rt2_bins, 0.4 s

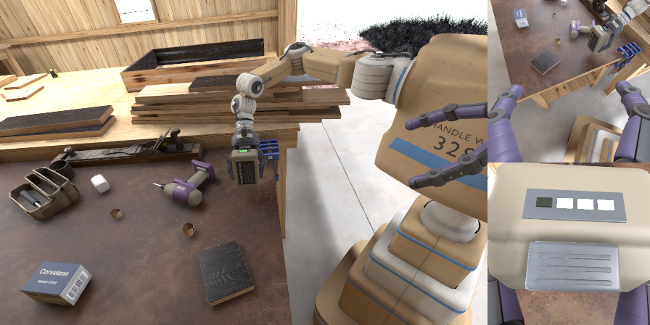R 297 -508 81, 51 51 -70, 70 -71 0, 72, tips 0 -45 146, 0 44 146. L 311 -101 373, 26 -73 -63, -93 -36 4, 122, tips 0 70 146, 0 -69 146. Camera 675 -57 596, -50 -61 -62, -72 69 -10

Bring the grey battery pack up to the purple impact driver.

0 128 128 134 128 128 128 140 128 128 128 128 128 128 128 128 128 128 128 128 8 128 128 128 128 128 128
